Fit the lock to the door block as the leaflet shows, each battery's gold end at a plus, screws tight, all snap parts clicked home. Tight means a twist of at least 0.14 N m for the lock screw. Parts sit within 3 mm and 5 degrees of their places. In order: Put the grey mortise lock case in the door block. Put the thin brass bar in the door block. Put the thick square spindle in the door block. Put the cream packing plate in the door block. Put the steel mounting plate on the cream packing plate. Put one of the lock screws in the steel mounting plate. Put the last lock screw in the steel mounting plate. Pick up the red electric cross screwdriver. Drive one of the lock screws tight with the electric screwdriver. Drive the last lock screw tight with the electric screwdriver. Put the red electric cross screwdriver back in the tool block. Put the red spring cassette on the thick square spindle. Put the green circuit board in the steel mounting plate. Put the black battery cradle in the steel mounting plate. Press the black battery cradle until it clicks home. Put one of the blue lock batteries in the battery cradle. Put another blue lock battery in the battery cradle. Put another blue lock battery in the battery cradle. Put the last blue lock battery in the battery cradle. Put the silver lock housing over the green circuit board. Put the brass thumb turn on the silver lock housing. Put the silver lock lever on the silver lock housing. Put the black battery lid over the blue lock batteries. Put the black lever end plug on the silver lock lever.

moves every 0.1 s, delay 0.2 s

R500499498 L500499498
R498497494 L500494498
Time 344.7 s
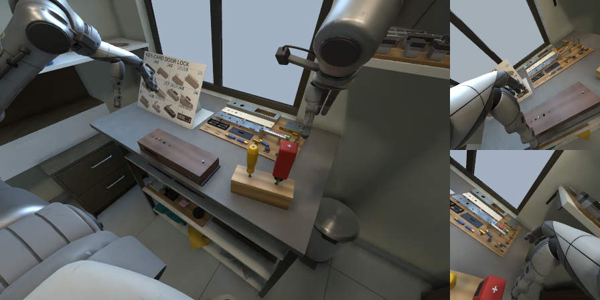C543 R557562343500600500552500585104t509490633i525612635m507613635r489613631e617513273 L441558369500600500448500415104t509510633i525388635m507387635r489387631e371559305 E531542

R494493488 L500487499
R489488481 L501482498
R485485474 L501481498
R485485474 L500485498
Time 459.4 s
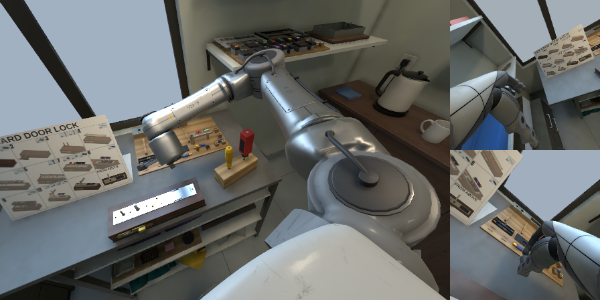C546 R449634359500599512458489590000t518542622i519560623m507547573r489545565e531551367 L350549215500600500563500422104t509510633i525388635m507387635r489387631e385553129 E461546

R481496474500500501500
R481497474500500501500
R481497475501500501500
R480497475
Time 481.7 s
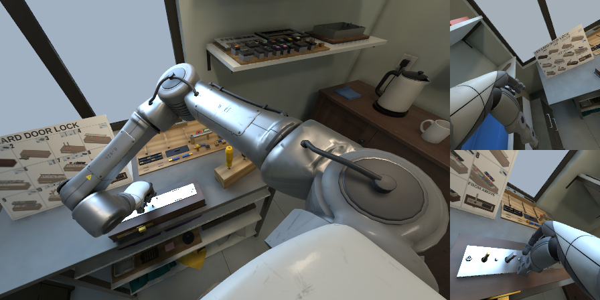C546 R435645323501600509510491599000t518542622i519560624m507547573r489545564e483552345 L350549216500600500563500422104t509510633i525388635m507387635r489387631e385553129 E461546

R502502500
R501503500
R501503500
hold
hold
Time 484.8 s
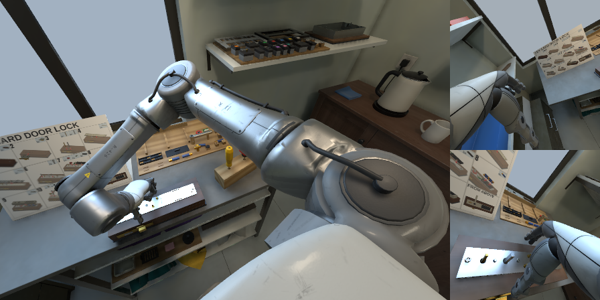C546 R435643322501600509510491599104t509490633i525612635m507611636r489544571e483551345 L350549216500600500563500422104t509510633i525388635m507387635r489387631e385553129 E461546

R507487503500502500500t502510501i501493500m500492500
R515481508499503501500t502512501i500491500m500489500
R523478513499505501500t502511500i500494499m500489500
R532474518500508502500t502510500i500494499m500489500
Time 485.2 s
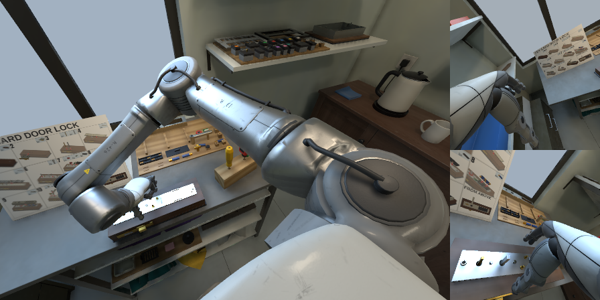C546 R438638324501600508512492599087t510500634i526603636m507604636r489544571e486547348 L350549216500600500563500422104t509510633i525388635m507387635r489387631e385553129 E461546

R538473522500510502500t501509500i500492500m500489500e530472518
R541473524499510502500t501504500i500490500m500495500e533466516
R542474524499511502500t501503500i500495500m500496500
R544475524500511502500i500496500
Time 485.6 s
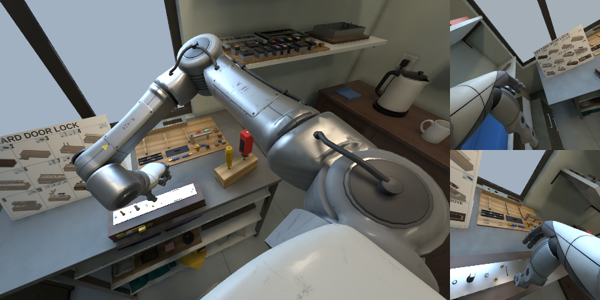C546 R452628333498600507525493597065t512511634i525593636m507591636r489544571e499536355 L350549216500600500563500422104t509510633i525388635m507387635r489387631e385553129 E461546

R544476525500511502500t500503500i500499500m500497500r500500499
R544478526500511502500t500500499m500500499r500500501
R545478526500511501500t500499500i500499500
R545479526500512501500t500499500m500501500r500500501
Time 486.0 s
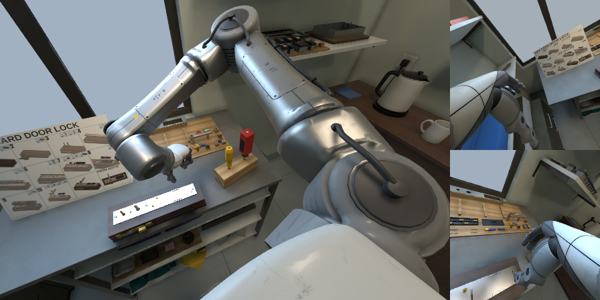C546 R470618343495600508540495591060t512513634i525590636m507589635r489544571e519527362 L350549216500600500563500422104t509510633i525388635m507387635r489387631e385553129 E461546

R545479525500512502500
R545480525500512502500
R545481526500511502500
R546483526501511502500e557488492
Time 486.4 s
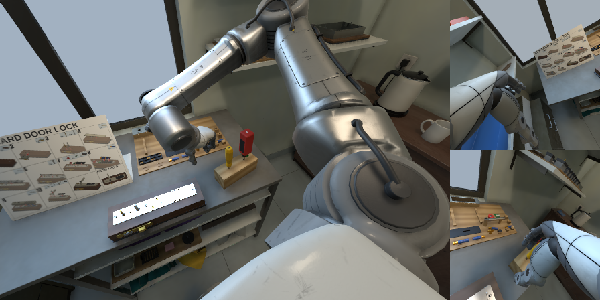C546 R488609354493599508555497583062t512512634i525589636m507590635r489544572e544521364 L350549215500600500563500422104t509510633i525388635m507387635r489387631e385553129 E461546

R546483526501512502500e556489488
R546484525501512502500e554492485
R546486526501512502500
R545489526502511502500
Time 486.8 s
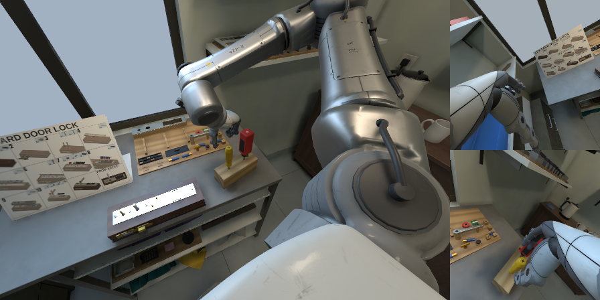C546 R507601365491599510568499573062t512512634i525589636m507590635r489544572e569516359 L350549215500600500563500422104t509510633i525388635m507387635r489387631e384553129 E461546

R542493524502510502500
R533500518501508501500
R522506512501506501500
R511509506
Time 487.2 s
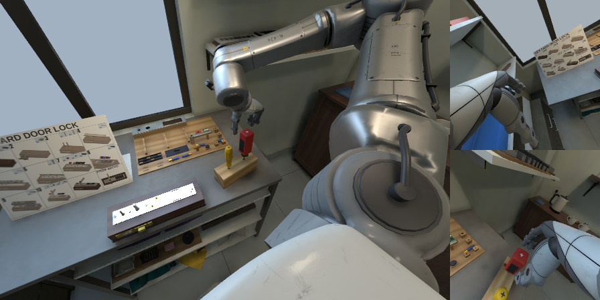C546 R524599375489599513578500562062t512512634i525589636m507590635r489544572e587517352 L350549216500600500563500422104t509510633i525388635m507387635r489387631e384553129 E461546

R504509501
R500505499
hold
hold
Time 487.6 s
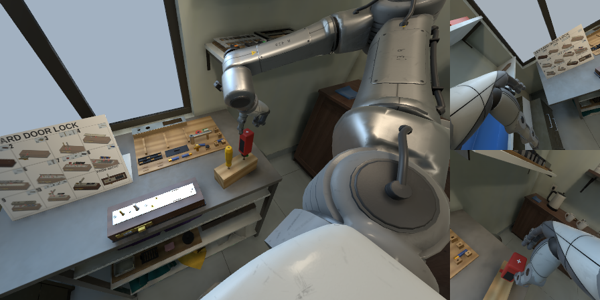C546 R526602377489598514580500560062t512512634i525589636m507590635r489544572e589518351 L350549216500600500563500422104t509510633i525388635m507387635r489387631e384553129 E461546

hold
hold
R500503500499500500500
R499507501499500501500
R500514501
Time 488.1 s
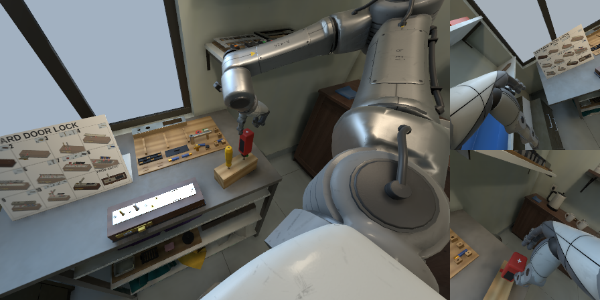C546 R526603377489598514580500560062t512512634i525589636m507590635r489544572e588518352 L350549216500600500563500422104t509510633i525388635m507387635r489387631e384553129 E461546

R501521500
R501524499
R501525499e488507508
R501525499
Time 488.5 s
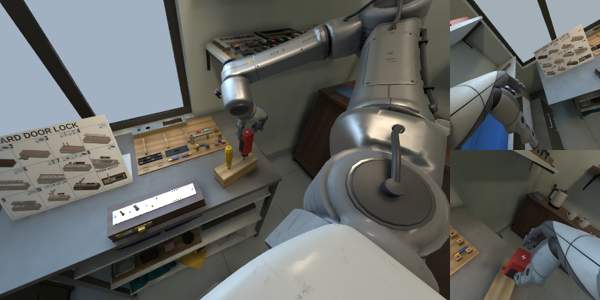C546 R526611377489598513580501560062t512512634i525589636m507590635r489544572e586521354 L350549216500600500563500422104t509510633i525388635m507387635r489387631e384553129 E461546

R501523499
R501516499
R501508499
hold
